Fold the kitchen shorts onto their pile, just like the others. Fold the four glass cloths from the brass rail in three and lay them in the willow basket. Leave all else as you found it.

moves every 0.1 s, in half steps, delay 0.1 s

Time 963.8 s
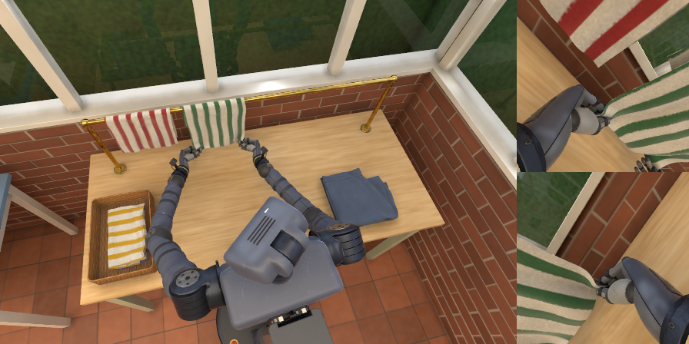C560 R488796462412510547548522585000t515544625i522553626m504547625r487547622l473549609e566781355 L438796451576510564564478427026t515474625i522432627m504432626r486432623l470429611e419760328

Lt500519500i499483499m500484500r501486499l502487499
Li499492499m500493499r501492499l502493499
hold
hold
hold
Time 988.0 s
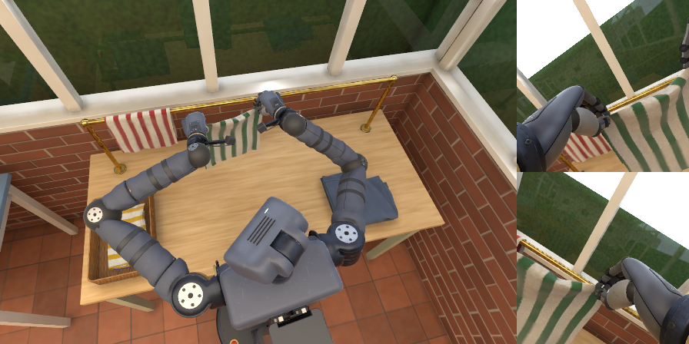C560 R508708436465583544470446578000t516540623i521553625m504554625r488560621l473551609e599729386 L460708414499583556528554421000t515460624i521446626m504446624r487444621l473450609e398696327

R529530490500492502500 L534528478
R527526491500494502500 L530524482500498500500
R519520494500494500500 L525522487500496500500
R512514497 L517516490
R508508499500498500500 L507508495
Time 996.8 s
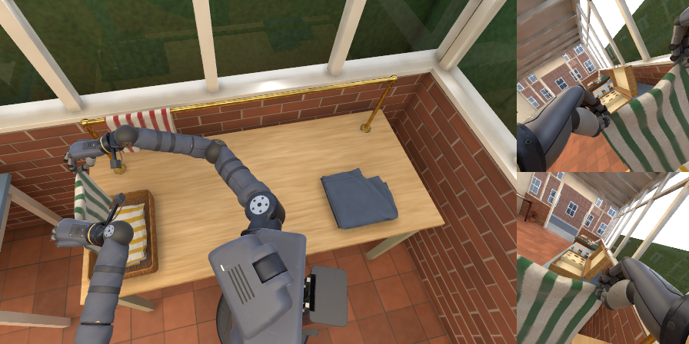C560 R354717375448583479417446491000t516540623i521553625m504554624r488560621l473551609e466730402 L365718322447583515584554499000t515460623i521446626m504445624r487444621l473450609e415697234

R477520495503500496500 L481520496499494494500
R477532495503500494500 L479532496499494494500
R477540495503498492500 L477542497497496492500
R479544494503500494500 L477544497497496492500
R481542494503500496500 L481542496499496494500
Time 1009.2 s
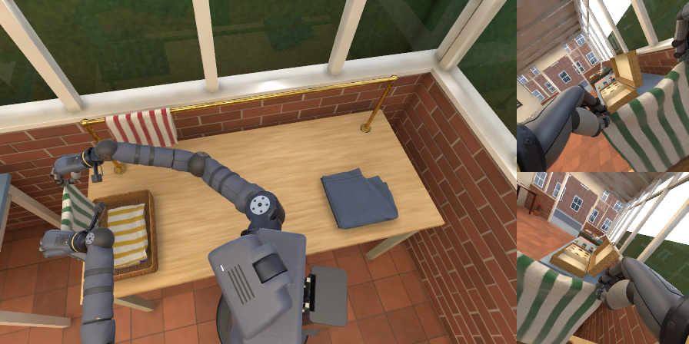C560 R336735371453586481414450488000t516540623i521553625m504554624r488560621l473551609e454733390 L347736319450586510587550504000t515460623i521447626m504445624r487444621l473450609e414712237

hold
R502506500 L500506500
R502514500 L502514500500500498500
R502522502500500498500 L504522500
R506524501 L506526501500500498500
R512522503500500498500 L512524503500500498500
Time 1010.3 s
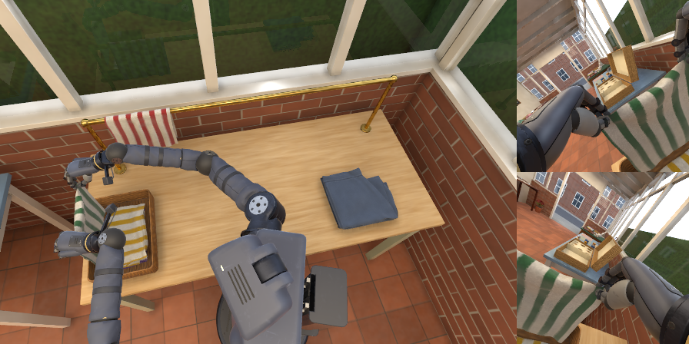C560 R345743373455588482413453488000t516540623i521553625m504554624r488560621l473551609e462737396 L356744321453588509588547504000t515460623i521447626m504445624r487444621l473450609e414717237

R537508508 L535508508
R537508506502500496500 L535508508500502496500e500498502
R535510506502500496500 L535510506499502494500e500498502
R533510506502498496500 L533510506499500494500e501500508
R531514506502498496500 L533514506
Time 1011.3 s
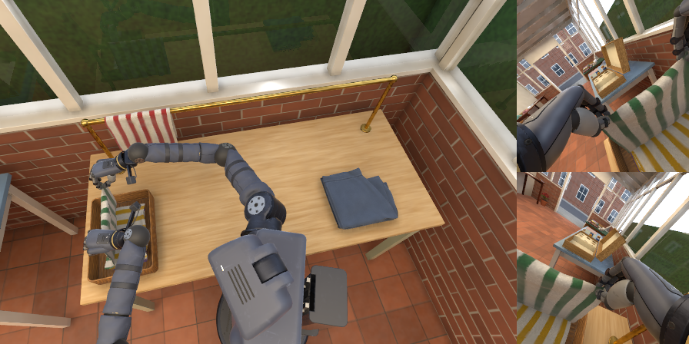C560 R363751376462591484409460485000t516540623i521553625m504554624r488560621l473551609e478739405 L374752324460591509592540503000t515460623i521447626m504445624r487444621l473450609e415721239

R527526505502500496500 L527526505499500494500
R527526505501500494500 L527526505
R527528507 L527526505500500496500
R527526505502498496500 L527526507500500496500
R527526505502500496500 L527526507500500496500e503508508
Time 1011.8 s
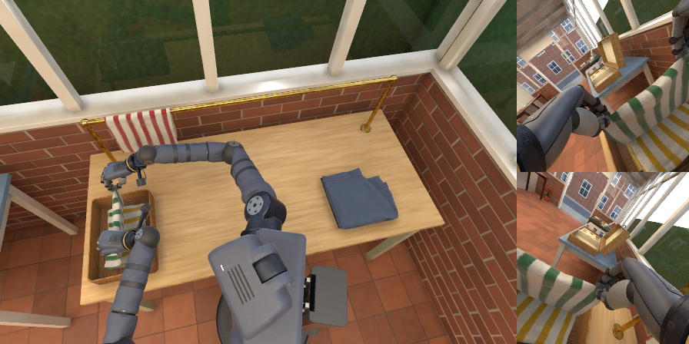C560 R370759378466593485408464484000t516540623i521553625m504554624r488560621l473551609e484739408 L381759326464593509593536503000t515460623i521447626m504445624r487444621l473450609e416725241

R527524505502500496500 L527526505500500496500
R527526505502500496500 L527524505500500496500
R527526505502498496500 L527526505500500496500
R525526505 L527526505500500496500
R525526505500500496500 L525526505500502496500
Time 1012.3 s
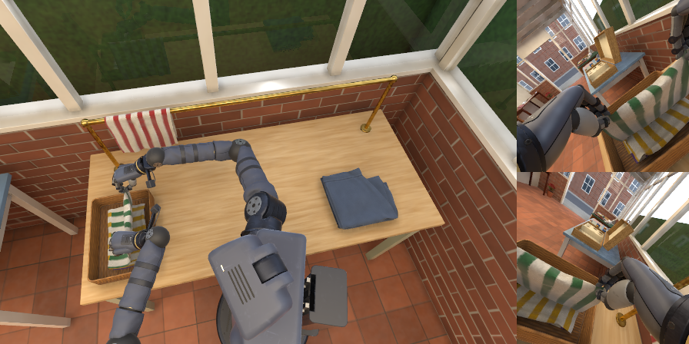C560 R378766380469594486407467483000t516540623i522553625m504554624r488560621l473551609e491739410 L389767327468594509595532502000t515460623i521447626m504445624r487444621l473450609e417729243

R527526505500500496500 L525526505500502496500
R527526505502500496500 L527526505500500496500
R525526505502500496500 L527526505500500496500
R525526505502500496500 L525528505500500496500
R523524503500500496500 L521524504502500496500e505510505
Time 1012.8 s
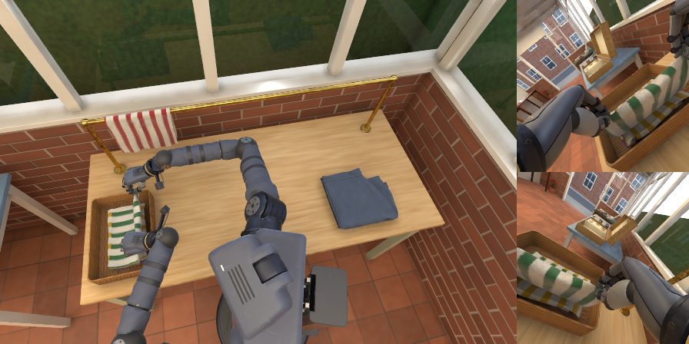C560 R384773381473595486406471484000t516540623i522553625m504554624r488560621l473551609e497738412 L395774329471595508596529502000t515460623i521447626m504445624r487444621l473450609e419734245

R519520504 L519520504
R514518502500498498500 L514516502500500498500
R510512501502498498500 L510512501
L504506500
hold
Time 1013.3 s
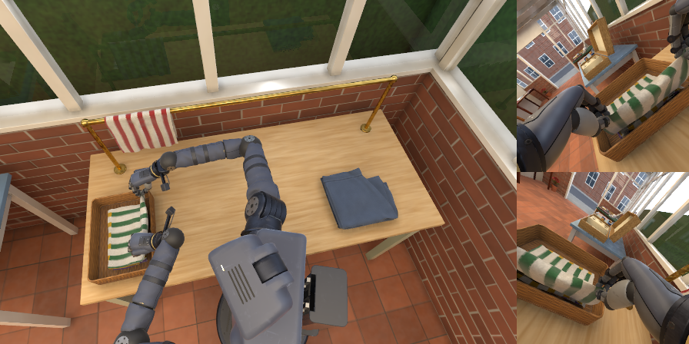C560 R388777382475596486405472483000t516540623i522553625m504554624r488560621l473551609e500737413 L398778329472596509596528502000t515460623i521447626m504445624r487444621l473450609e420736246

R500500500
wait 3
R494498499 L494498499500500498500
R488496497 L488496497
R479494494500500498500 L479494496500498498500
R473492493502500496500 L473494493502496496500
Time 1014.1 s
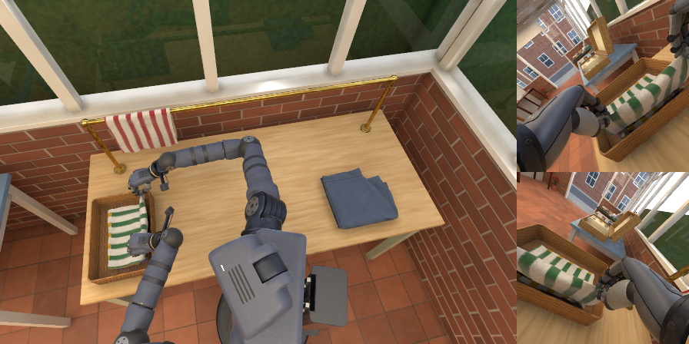C560 R386776381475596486405473483000t516540623i522553625m504554624r488560621l473551609e497738412 L397777329473596508596527502000t515460623i521447626m504445624r487444621l473450609e419735246

R467494492501500494500 L467494492501496494500
R463498490503500494500 L463498492499496494500
R461502491503500496500 L461502493499496494500
R463506492503500496500 L461506493497496494500e498494496
R465510492503500494500 L465510492497496494500e498494496
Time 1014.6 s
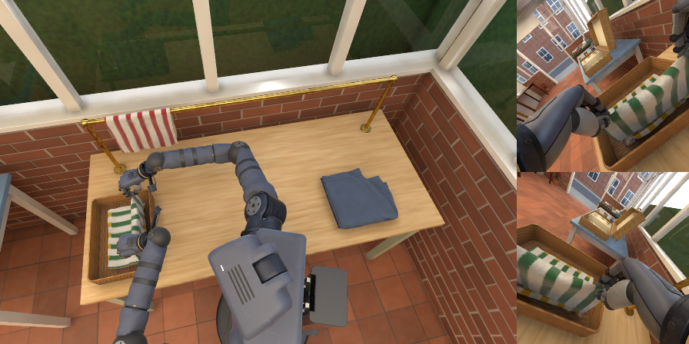C560 R377776379480597488404478482000t516540623i522553625m504554624r488560621l473551609e486742407 L387777327478597507598521506000t515460623i521447626m504445624r487444621l473450609e419734244

R467512492503500496500 L469512494499496494500e498496500
R471516493503500496500 L471518493
R475522495 L475522493500498496500
R477530497502500498500 L479528492500498496500
R479534494500500496500 L479532496502496498500
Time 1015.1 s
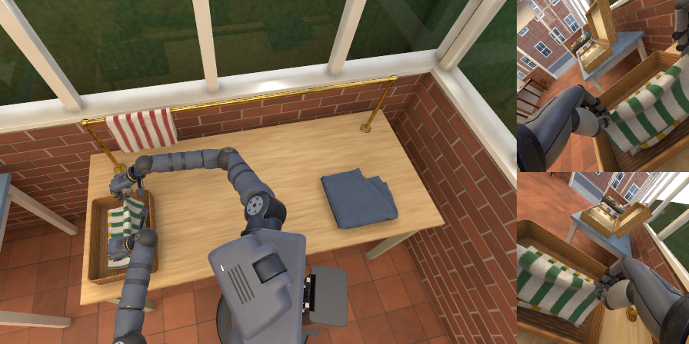C560 R368782378485598490403483481000t516540623i522553625m504554624r488560621l473551609e477745402 L379783325483598505598517508000t515460623i521447626m504445624r487444621l473450609e419735244

R479536494500500496500 L479534496502496498500
R479536496502500498500 L479534496500498496500
R479534496502500498500 L479534494500498496500
R477532495502500498500e476504481 L479532494
R477532495502500496500 L477530497500498496500
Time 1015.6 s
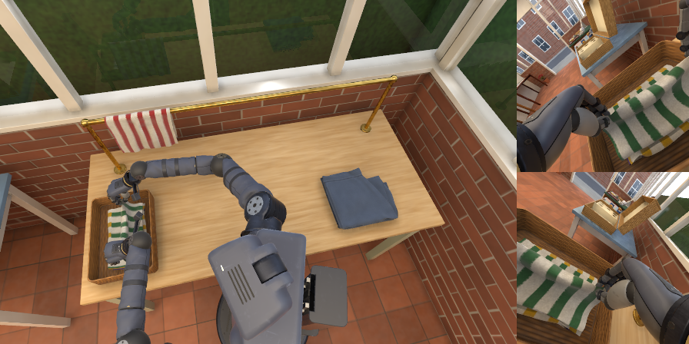C560 R363791377488599491403486481000t516540623i522553625m504554624r488560621l473551609e470748397 L373792324486599505598514511000t514460623i521447626m504445624r487444621l473450609e420739245

R477532495503500496500 L477530495500498496500
R475530495 L477528495500498496500
R475528495504500498500 L475526495500498496500
R475528493503500496500 L473526495500496496500
R473526493502500496500 L473526493500496496500
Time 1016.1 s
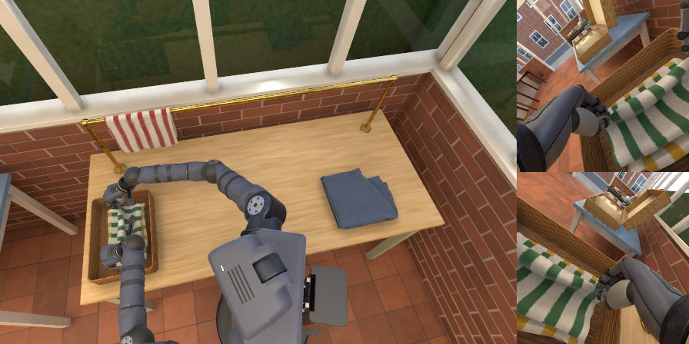C560 R356800375492599493402491481000t516540623i522553625m504554624r488560621l473551609e462749389 L367800323490599504599510513000t514460623i521447626m504445624r487444621l473450609e422741248

R471524493502500498500 L473524493502498496500
R471522493502500498500 L471522493502498498500
R471516493502500498500 L471518493500498498500
R473512493502500498500 L473510495500498498500
R479506494502500498500 L477506495
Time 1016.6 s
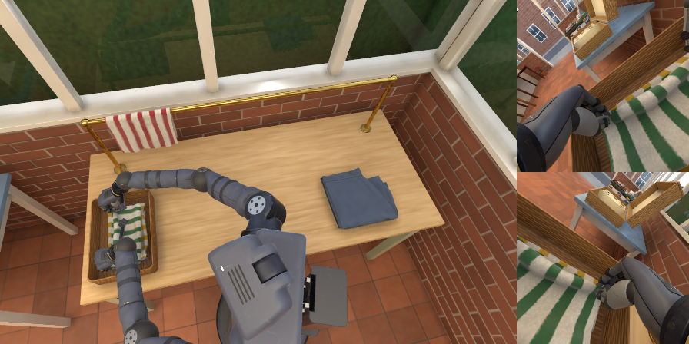C560 R349805374494600494402493480000t516540623i522553625m504554624r488560621l473551609e453748380 L360805321493600504599506515000t514460623i521447626m504445624r487444621l473450609e424742252

R485502496 L486502498502500498500
L494500499
R498500500500500500500 L498498498
hold
hold
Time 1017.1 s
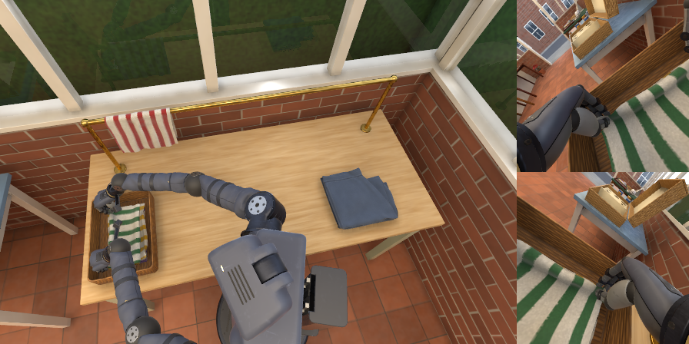C560 R346805373495600494402494480000t516540623i522553625m504554624r488560621l473551609e450747377 L357805321494600505599505515000t514460623i521447626m504445624r487444621l473450609e424742253

L500500500
hold
R498500498 L498500500
R496500498 L496500498
R492498497 L494500499
R490498497 L492500497
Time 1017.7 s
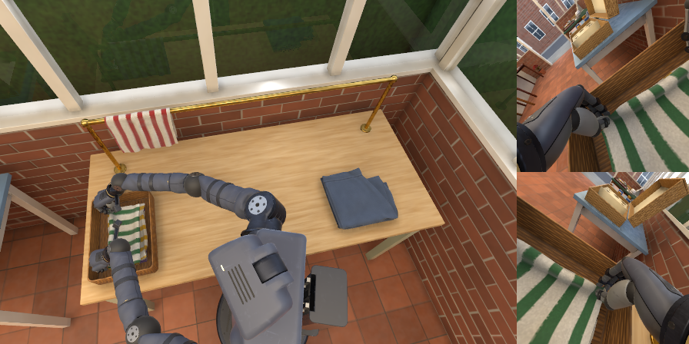C560 R346806373495600494402494480000t516540623i522553625m504554624r488560621l473551609e449747375 L357806321494600505599505515000t514460623i521447626m504445624r487444621l473450609e425742254

R490500497 L490500497
R488500497 L488500497
R488500497 L488500499
R490500497 L490500497
R494500497 L492500497
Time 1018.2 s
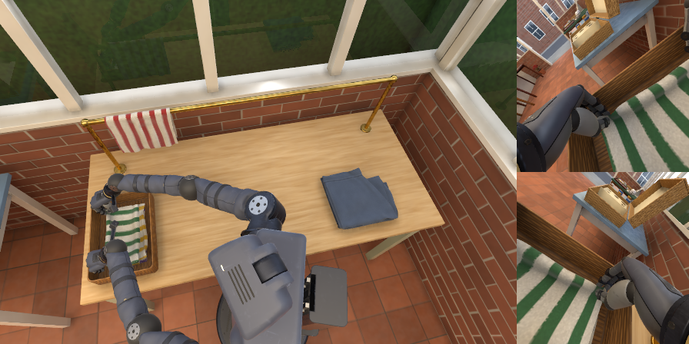C560 R342806372495600494402494480000t516540623i522553625m504554624r488560621l473551609e445744371 L353806320494600505599505515000t514460623i521447626m504445624r487444621l473450609e425741256

R496500498
L498498498
hold
hold
hold
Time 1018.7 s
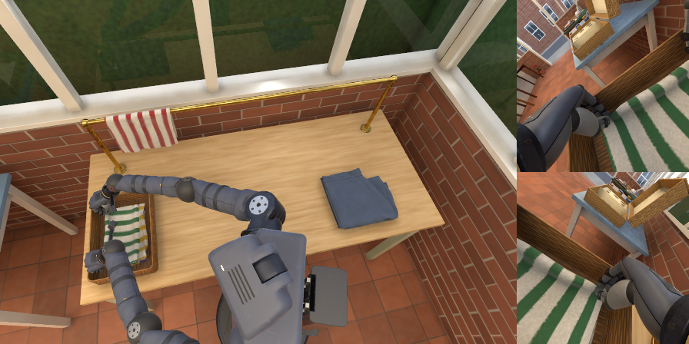C560 R342806372495600494402494480000t516540623i522553625m504554624r488560621l473551609e444743369 L353806320494600505599505515000t514460623i521447626m504445624r487444621l473450609e425741256

hold
hold
L498502500
hold
L500502498
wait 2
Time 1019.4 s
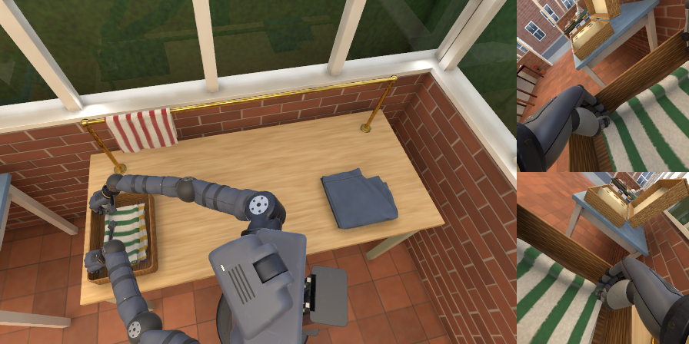C560 R342806372495600494402494480000t516540623i522553625m504554624r488560621l473551609e444743369 L353806320494600505599505515000t514460623i521447626m504445624r487444621l473450609e425741256

R498500500t501510497
R496500500t500505498i499497498m500501499r500501500l499504500 L498502498t502493498i500506498m500499500r500498501l499496500
R496498498t500496501i499505500m500506501r500503501l499509500 L496502498t501503500i500496500m500494501r500494501l499492500
R496500498t500490501i500510500m500510501r500505501l499514500 L494502499t501510501i500488501m500491501r500492501l499485500
R496500498t500488502i500510500m500509501l500510500 L494500499t500511501i500486501m500491501l500489500
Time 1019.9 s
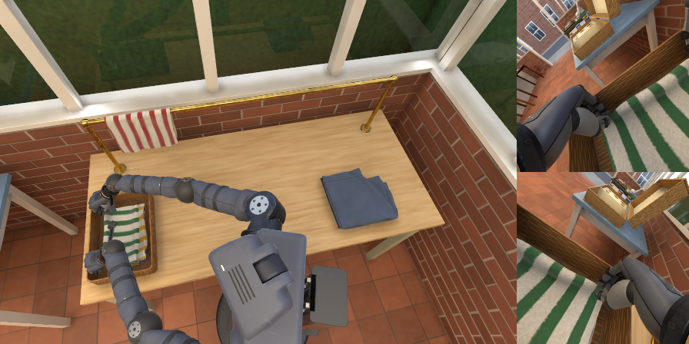C560 R341806372495600494402494480011t515534624i521560625m504561625r488563622l472562609e443742368 L352806320494600504599505515010t515465624i521440627m504440625r487437622l472439609e425741257

R494498499t500492501m500505500l500507500 L494498501t500509501i500492499m500492500l501493500
R496496498l501503500 L496496500t500503500l501496500
R496494497l501502500 L496494500t500501500i500501499m500496500
R496494498m500501500 L496492498
R496492498 L498490498
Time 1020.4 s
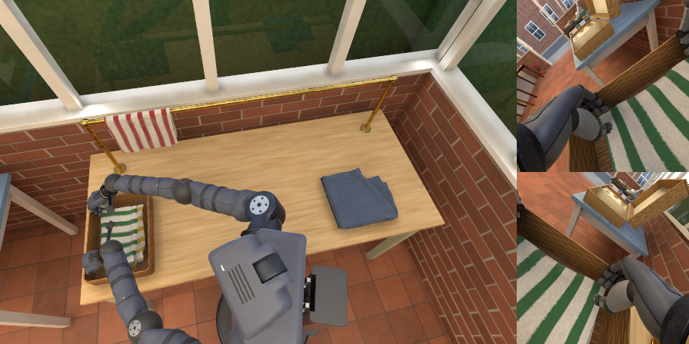C560 R340805372495600494402494480020t515529624i521564625m504564625r488565622l473566609e441741366 L351805320494600505599505515021t515471624i521435626m504434625r487436622l473433609e425740257

R498488500 L498488498m501499501
R500484500 L500486500m501501501e491486495
R502478502 L502480500m500503500e489484491
R504476502 L504474500
R506476501 L506474501
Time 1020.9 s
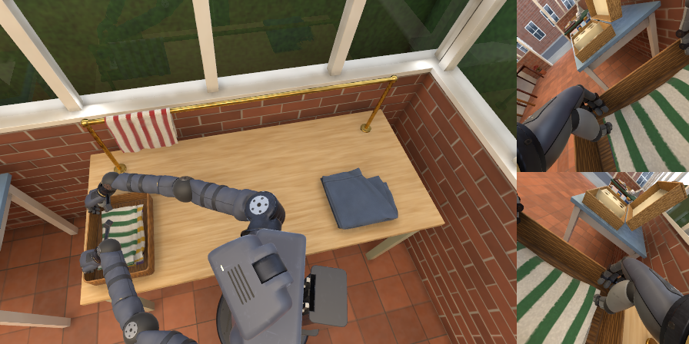C560 R340799372495600494402494480021t515529624i521565625m504565625r488565622l473566609e443741370 L351799319494600505599505515021t515471624i521435626m504435626r487436622l473433609e423737255

R508476501 L508476501
R512470501 L510472503
R516464502 L514464502
R523458505498500502500 L523456505500502504500
R527454507497500504500e538500552 L529454505501504506500
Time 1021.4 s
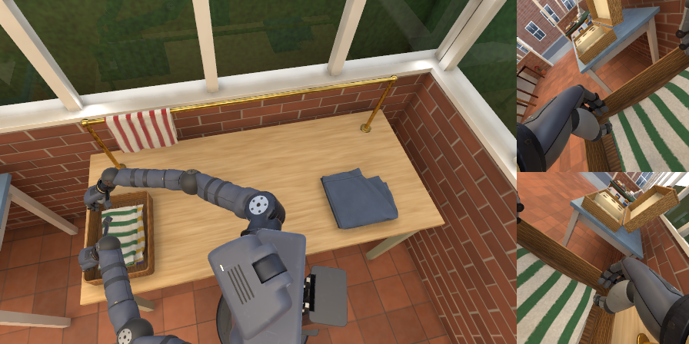C560 R344791373495600494402494480021t515529624i521565625m504565625r488565622l473566609e449742379 L354791320493600505599506515021t515471624i521435626m504435625r487436622l473433609e421735250

R533454508495500509500e547502559 L533456504501506510500
R537458508493500511500 L537458506501508512500
R543462507492502513500 L541460509502508514500
R543462509492502513500 L543462509502508514500
R543466509493500511500 L541468507503506512500
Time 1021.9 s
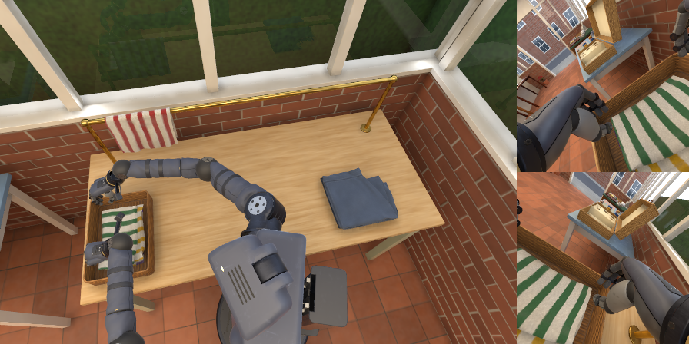C560 R355779375483598488403481482021t515529624i521565625m504565625r488565622l473567609e463744394 L365779323481598508598519508021t515471624i521435626m504435625r487436622l473433609e418733242

R539472507493500509500 L537474508503506510500e494490487
R529480505495500507500 L529482505501504508500
R521488504497500504500 L523488503501504506500
R510496503 L512494503
hold
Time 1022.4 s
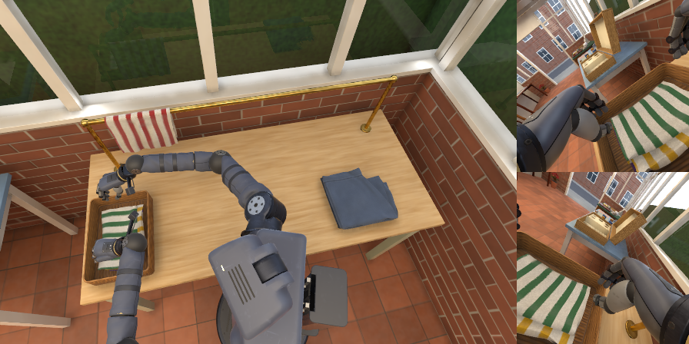C560 R360775376478597485404476483021t515529624i521565625m504565625r488565622l473567609e472744400 L371775324475596510597524505021t515471624i521435626m504435625r487436622l473433609e417731239

hold
R500498500
hold
hold
L500498502
hold
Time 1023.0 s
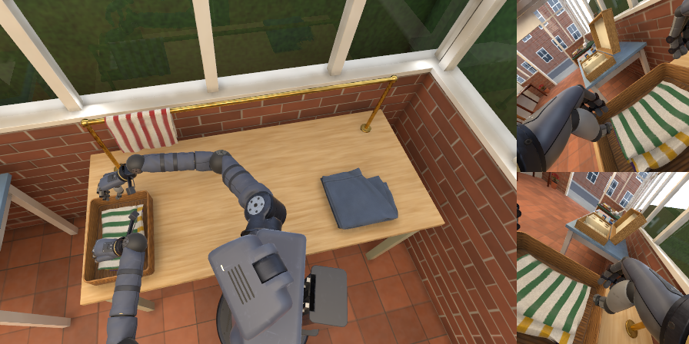C560 R360775376478597485404476483021t515529624i521565625m504565625r488565622l473567609e472744400 L371775324476596510597524505021t515471624i521435626m504435625r487436622l473433609e417731239

hold
hold
R500500498e498490504
Re502472514
Re502460518
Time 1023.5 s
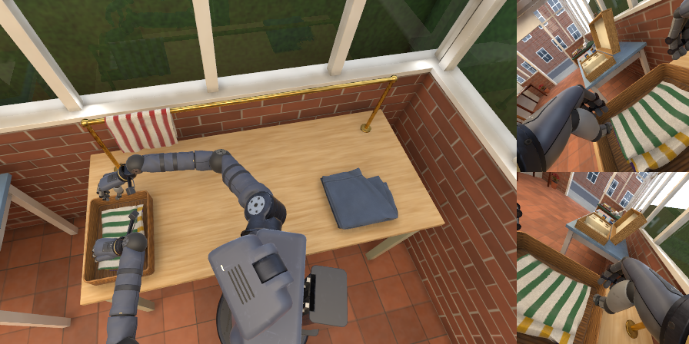C560 R360775376479597485404476483021t515529624i521565625m504565625r488565622l473566609e472741401 L371775324476596510597524505021t515471624i521435626m504435625r487436622l473433609e417731240

Re502460516 L502500500
Re500458514
Re497458512
Re497460510
Re497460508
